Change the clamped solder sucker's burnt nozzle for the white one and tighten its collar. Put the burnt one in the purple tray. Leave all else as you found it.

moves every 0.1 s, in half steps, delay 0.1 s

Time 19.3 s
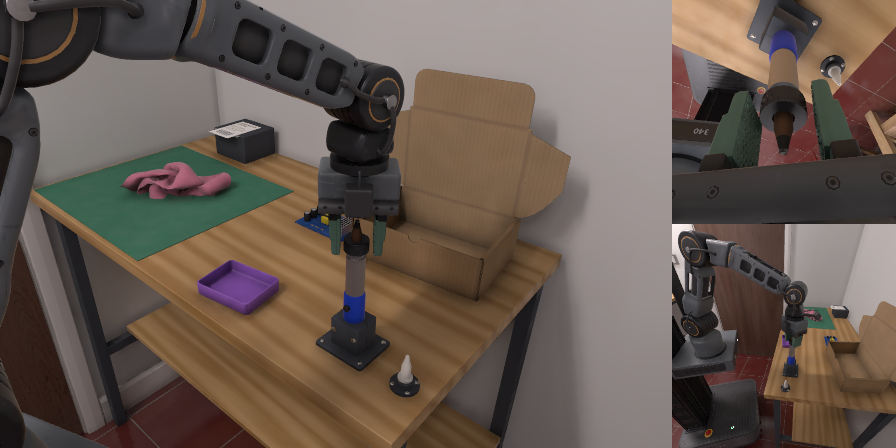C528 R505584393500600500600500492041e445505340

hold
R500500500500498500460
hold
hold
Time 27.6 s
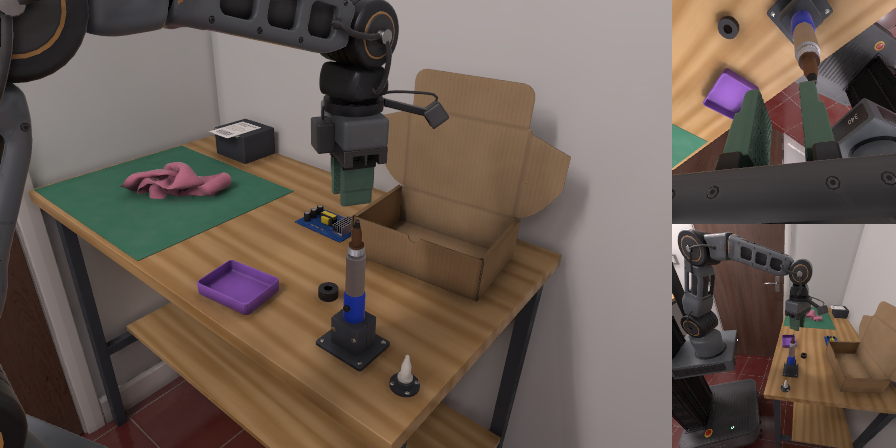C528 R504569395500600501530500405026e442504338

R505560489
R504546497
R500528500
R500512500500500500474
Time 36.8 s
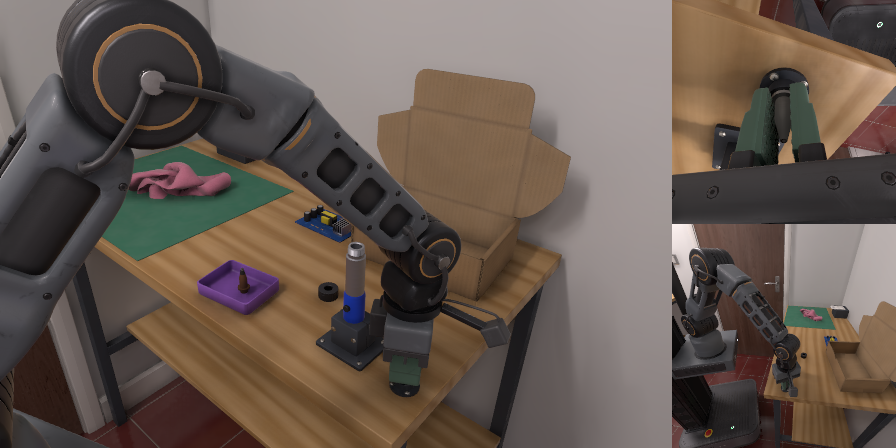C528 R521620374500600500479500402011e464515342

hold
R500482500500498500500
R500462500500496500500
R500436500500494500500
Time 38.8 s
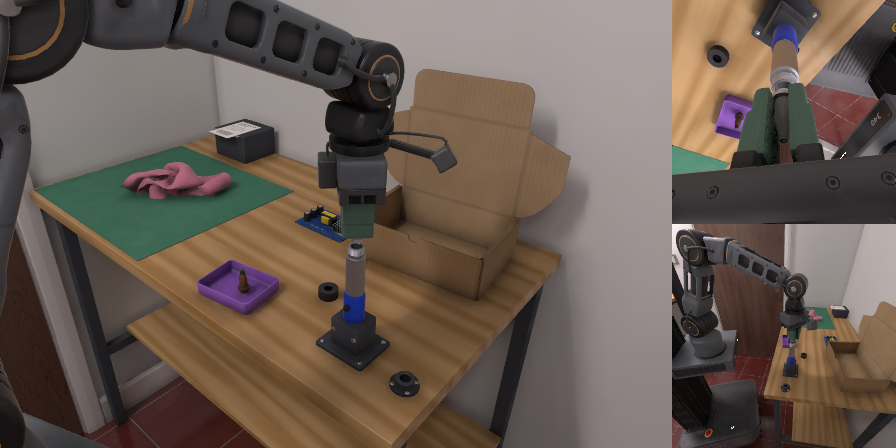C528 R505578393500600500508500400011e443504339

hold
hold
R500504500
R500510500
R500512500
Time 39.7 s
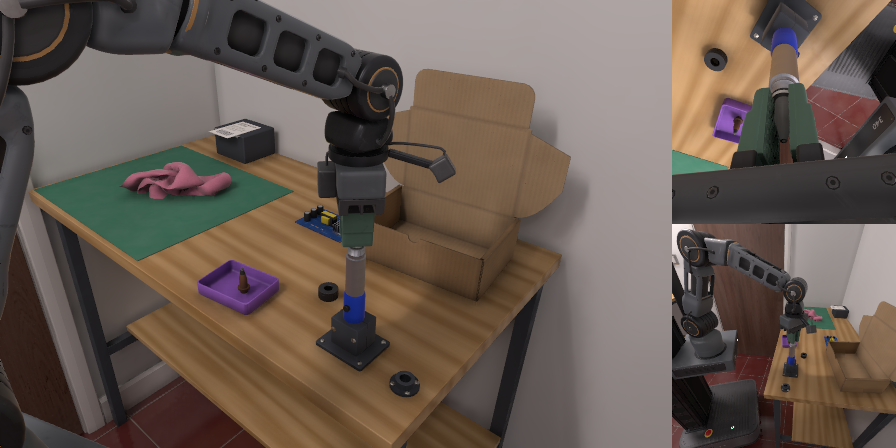C528 R504581393500600500508500400011e444505339

hold
R500500500500500500515
hold
hold
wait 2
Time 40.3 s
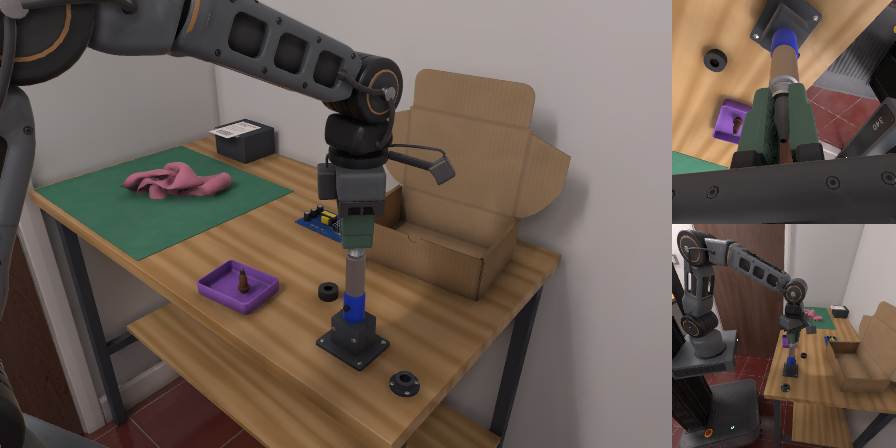C528 R504581393500600500508500400018e444505339

hold
hold
hold
R500482500
R500462500500498500500
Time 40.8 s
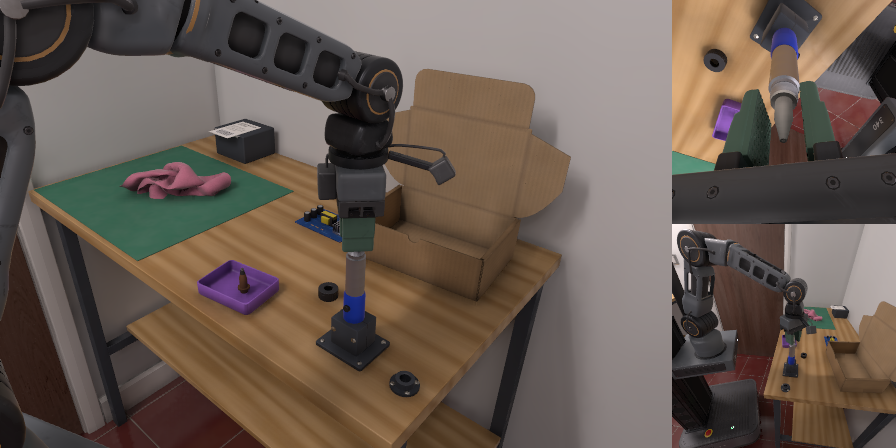C528 R504580393500600500508500400026e444504339

R497444507500494500500
R495438520500492500524
R491454547499490502500
R486480571499488502500
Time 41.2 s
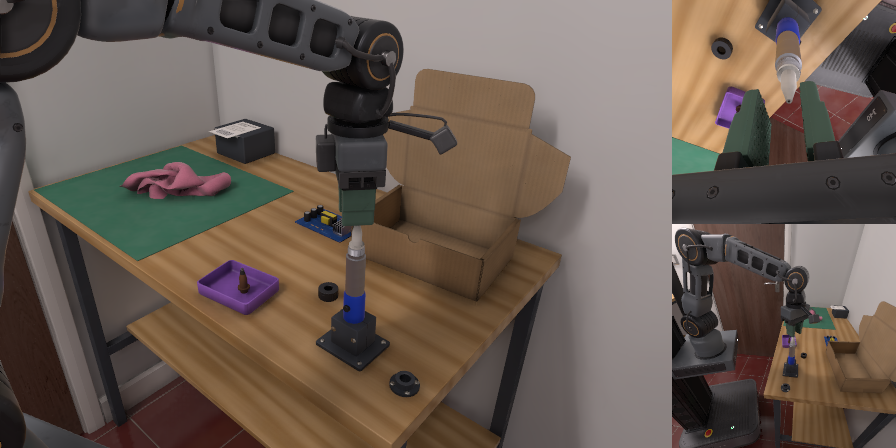C528 R504570396501600500512500401026e443504340

R483516587500486500500
R481546591500484500500
R484574579500484500500
R488594563502486501500
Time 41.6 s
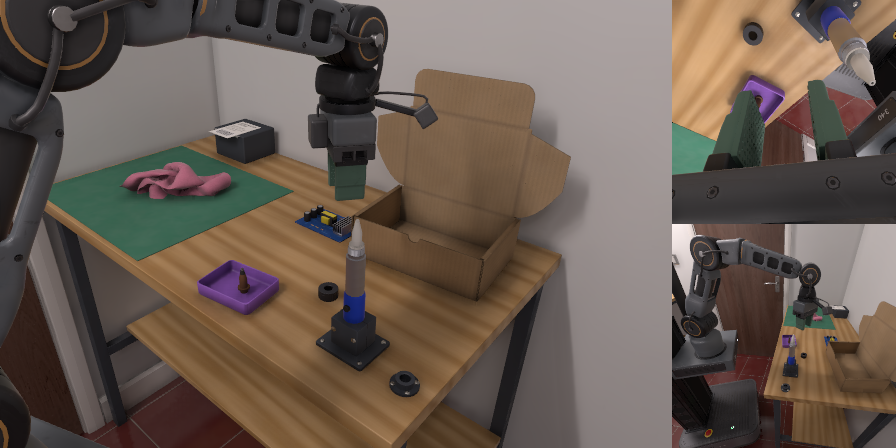C528 R500575414500600499523499403046e447510351

R492606540502486501500
R495610529502486501500
R499610517501488498500
R497602510501492498500
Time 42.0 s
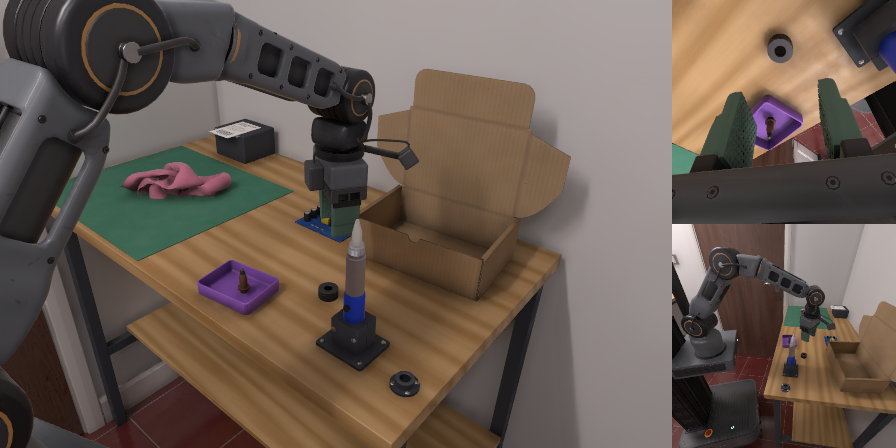C528 R498597422499600500532500405050e451517359

R498578504500494500500
R499552502
R500524500
hold
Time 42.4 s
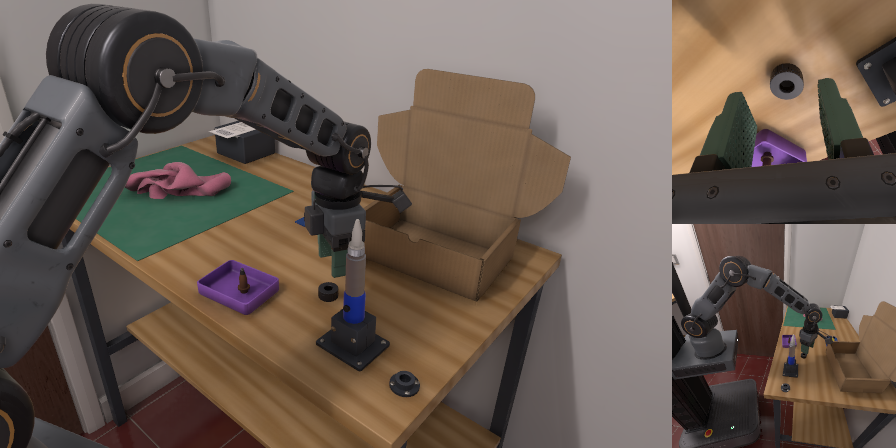C528 R498612423500600500536500407050e454521363

hold
hold
hold
R495510497500498500494
R487524494
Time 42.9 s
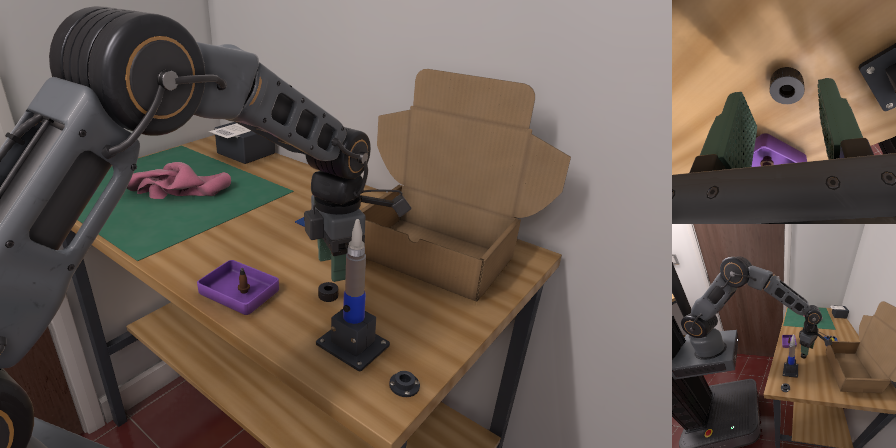C528 R498613423500600500536500407050e454521363

R483540494
R485546495
R491542496
R498532499
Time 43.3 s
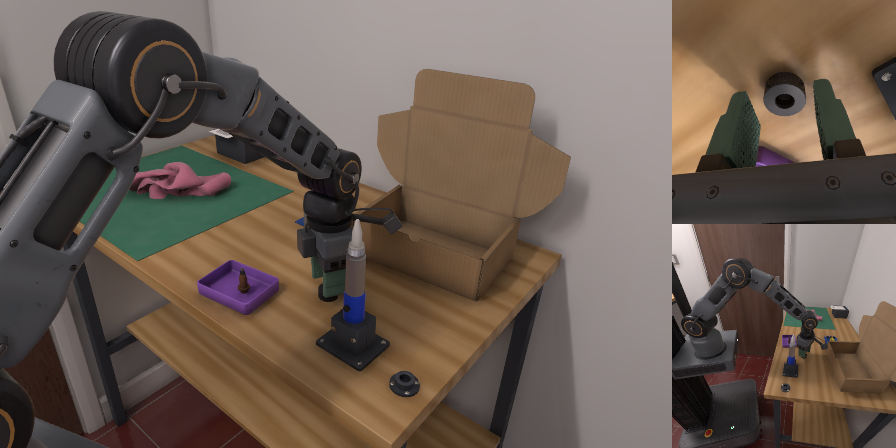C528 R495621421500600500536500407044e454523365

R500518500
R500510500500500500460
R500504500500500500460
R500502500500500500464
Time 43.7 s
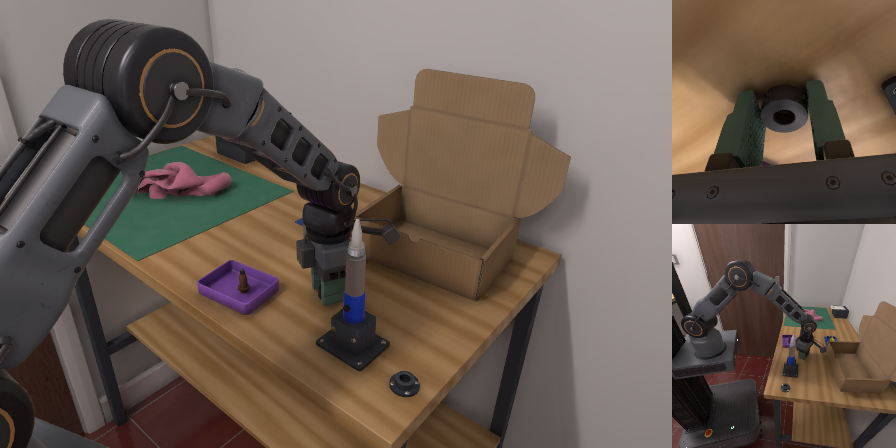C528 R495624421500600500536500407032e455524366

hold
R500500500
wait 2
R500482500
R500458500
R501428498500498500500
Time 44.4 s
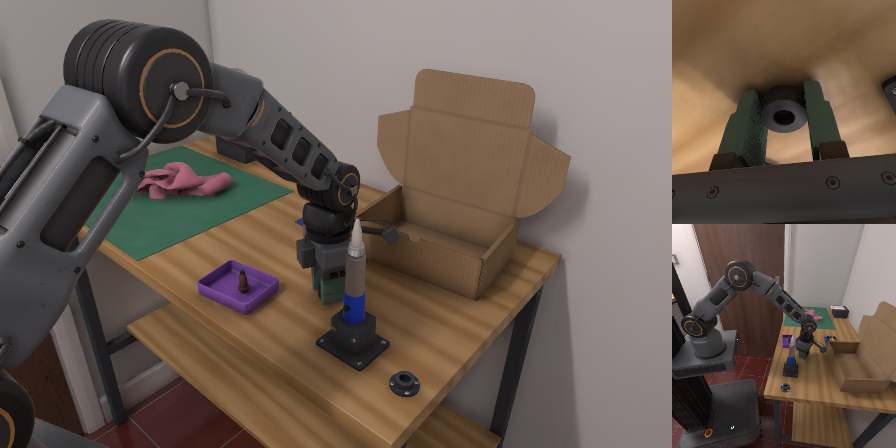C528 R495622421500600500536500407032e454522364

R502406496500496500500
R503392490500496500500
R504388487500496500500
R507388481500494500500
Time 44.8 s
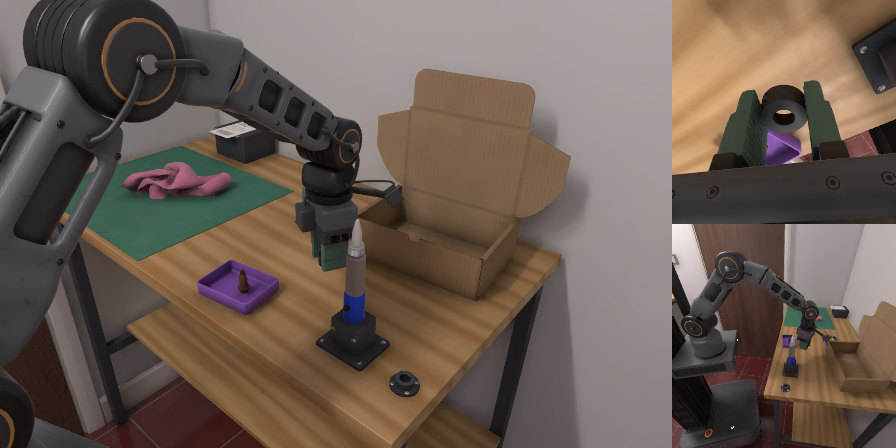C528 R495601420500600500539500408032e449514357

R508392473
R512396461500496500500
R518402449500494500500
R524416432
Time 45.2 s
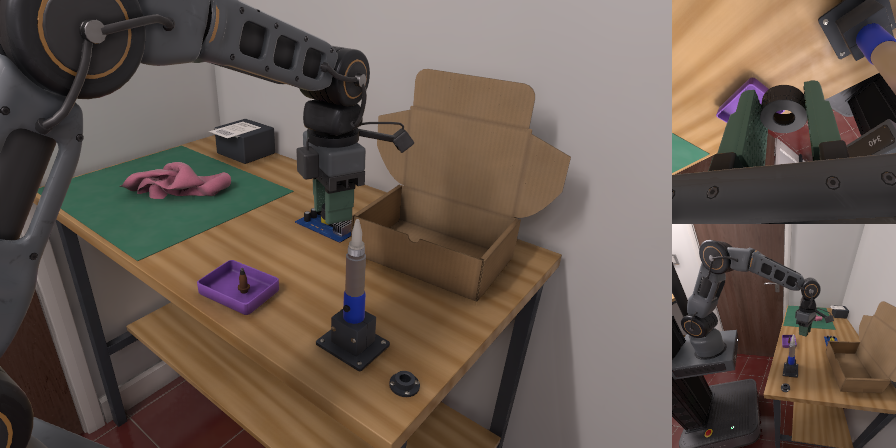C528 R497579414500600501542500409032e445508348

R527436420499496502500
R525466419497496501500
R523492429498496499500
R517514455
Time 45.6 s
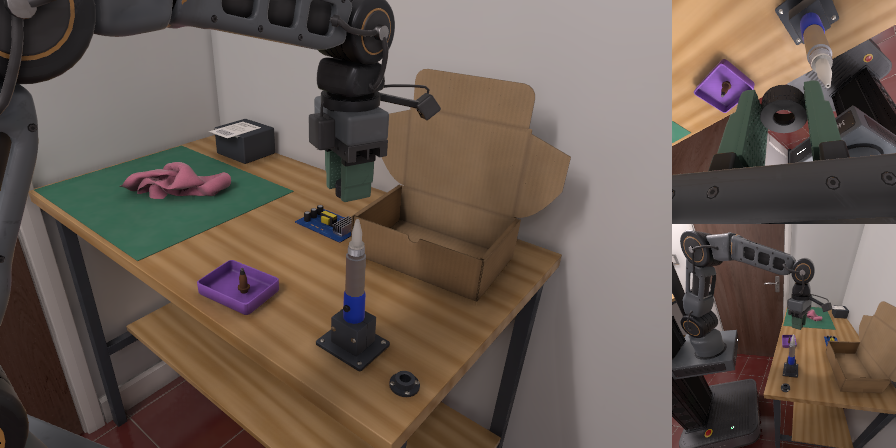C528 R503567397500600500545500411032e442504338

R509526477
R503522493
hold
hold
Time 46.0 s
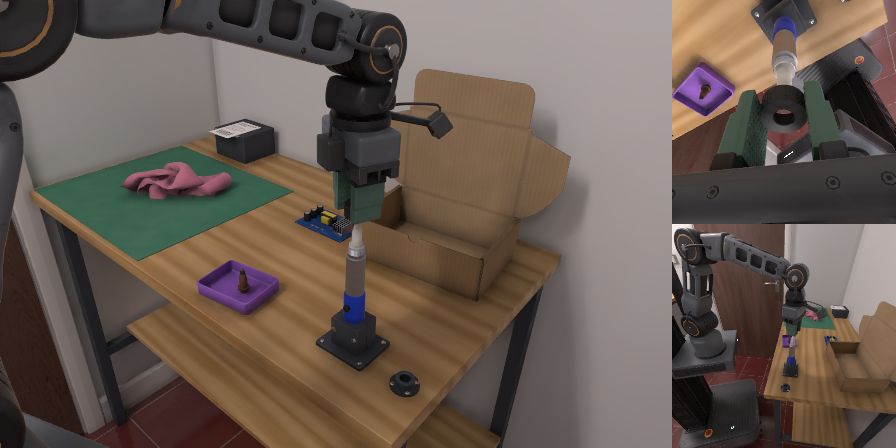C528 R505571393500600500546500411032e442504337

hold
R499518502
R500536500
R500548500
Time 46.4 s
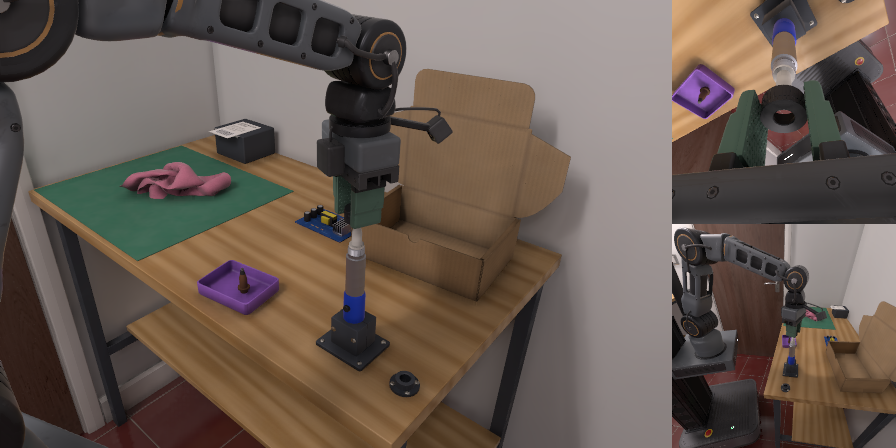C528 R505575393500600500546500411032e443504338

R500548500500498500500
R500538500
R500524500
R500512500
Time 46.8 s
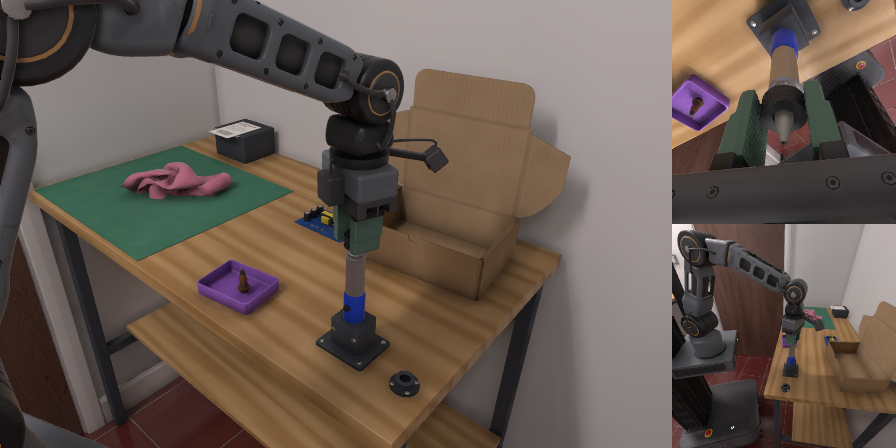C528 R505583393500600500546500411032e444505339

hold
hold
R500502500500538500500
R500502500500578500500
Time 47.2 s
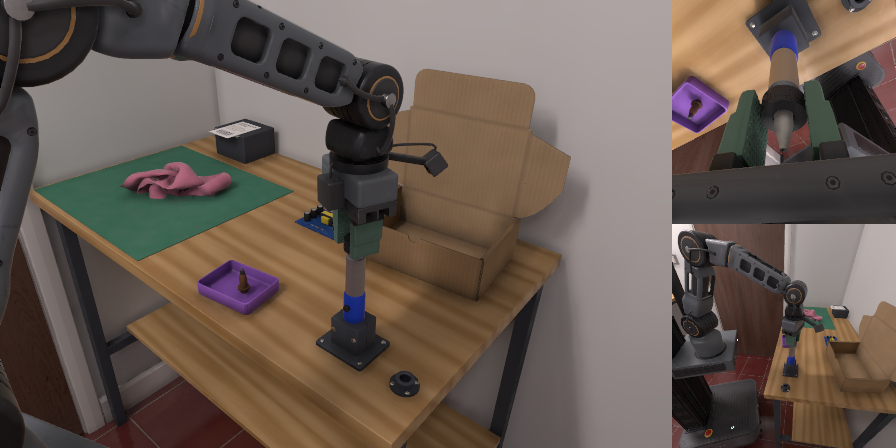C528 R505583393500600500538500407032e444505339

R500502500502604501500
R500502500502616501500
R500502500502622501500
R500502500502624501500
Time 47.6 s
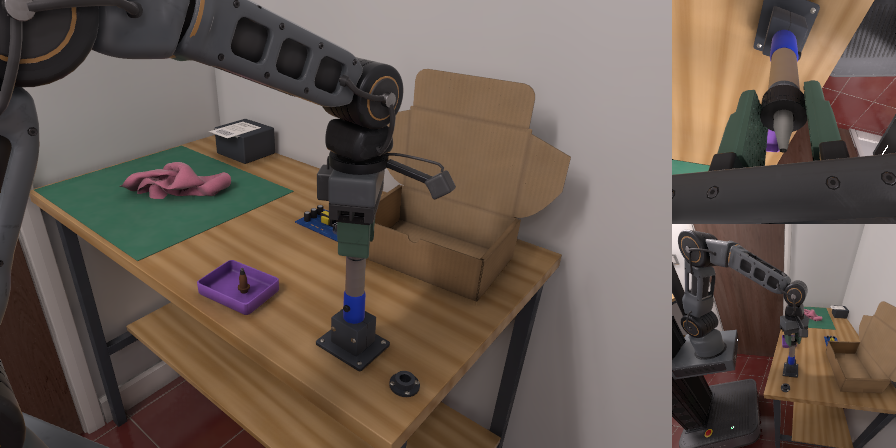C528 R505583393500600500459500409032e444505340

R500502500502624501500
R500502500502624501500
R500502500503624499500
R500502500501626498500
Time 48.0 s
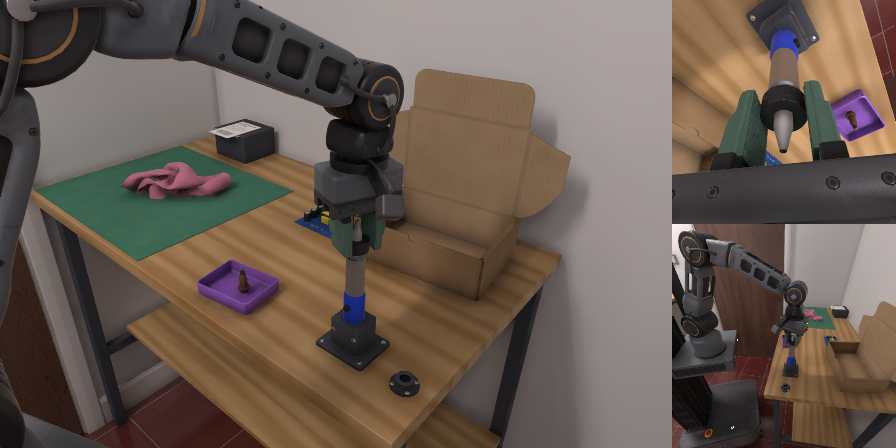C528 R505583393500600500403500475032e444505340

R500502500500626500500
R500502500500624500500
R500502500500624500500
R500502500500624500500
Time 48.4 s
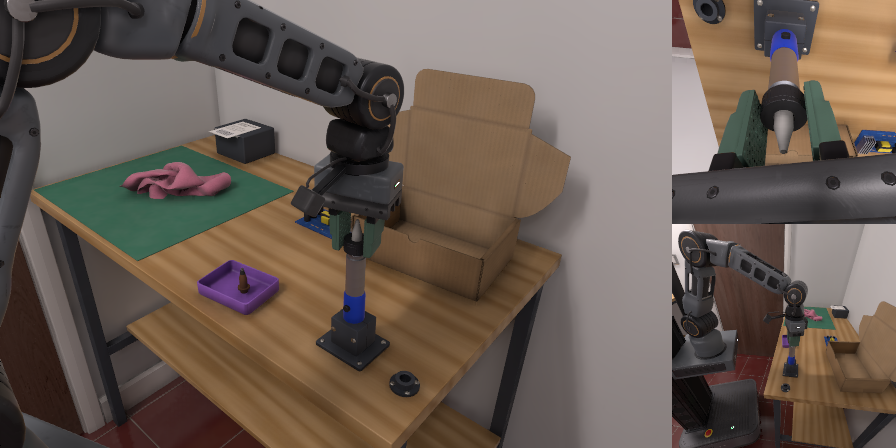C528 R505583393500600500420500560032e445505340

R500502500500624500500
R500502500500624500500
R500502500501624498500
R500502500501624498500
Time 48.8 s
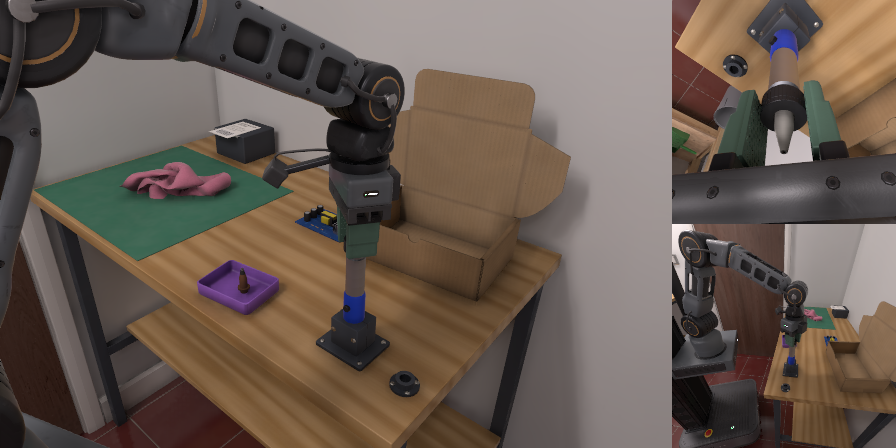C528 R505583393500600499497501600032e445505340

R500502500502624501500
R500502500502622501500
R500502500502612501500
R500502500501594498510
